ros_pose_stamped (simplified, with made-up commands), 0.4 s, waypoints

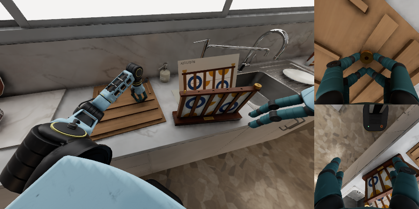R 380 -157 1253, 0 0 -100, 0 100 0, 112, tips 19 -66 131, 19 66 131, -19 66 131, -19 -66 131. L 487 407 959, 0 0 -100, -13 -99 0, 24, tips 19 20 130, 19 -20 130, -19 -7 126, -19 6 126. Base. Head 32 49. Camera 120 42 1481, 56 34 -75, 52 -85 0
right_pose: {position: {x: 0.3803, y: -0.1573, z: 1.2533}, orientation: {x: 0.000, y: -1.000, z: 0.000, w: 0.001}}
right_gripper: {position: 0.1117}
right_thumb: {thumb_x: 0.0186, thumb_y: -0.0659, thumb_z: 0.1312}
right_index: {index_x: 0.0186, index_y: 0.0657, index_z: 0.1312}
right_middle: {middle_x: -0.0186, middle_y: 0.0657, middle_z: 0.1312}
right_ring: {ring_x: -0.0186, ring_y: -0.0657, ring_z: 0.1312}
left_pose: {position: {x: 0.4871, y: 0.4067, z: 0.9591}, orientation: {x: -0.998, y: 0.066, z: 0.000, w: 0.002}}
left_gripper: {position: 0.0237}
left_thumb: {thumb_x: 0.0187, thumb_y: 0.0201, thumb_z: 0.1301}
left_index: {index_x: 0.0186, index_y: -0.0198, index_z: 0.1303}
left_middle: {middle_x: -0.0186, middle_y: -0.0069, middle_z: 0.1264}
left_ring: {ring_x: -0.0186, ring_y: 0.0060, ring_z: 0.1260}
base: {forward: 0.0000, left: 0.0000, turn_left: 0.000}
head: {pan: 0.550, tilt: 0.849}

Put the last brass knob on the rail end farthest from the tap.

right_pose: {position: {x: 0.3802, y: -0.1574, z: 1.2533}, orientation: {x: 0.000, y: -1.000, z: 0.000, w: 0.001}}
left_pose: {position: {x: 0.4844, y: 0.4045, z: 0.9942}, orientation: {x: -0.998, y: 0.066, z: -0.001, w: 0.000}}
left_gripper: {position: 0.0091}
left_thumb: {thumb_x: 0.0187, thumb_y: 0.0088, thumb_z: 0.1266}
left_index: {index_x: 0.0186, index_y: -0.0023, index_z: 0.1234}
left_middle: {middle_x: -0.0186, middle_y: -0.0036, middle_z: 0.1240}
left_ring: {ring_x: -0.0186, ring_y: 0.0029, ring_z: 0.1238}
base: {forward: -0.0001, left: 0.0001, turn_left: 0.000}
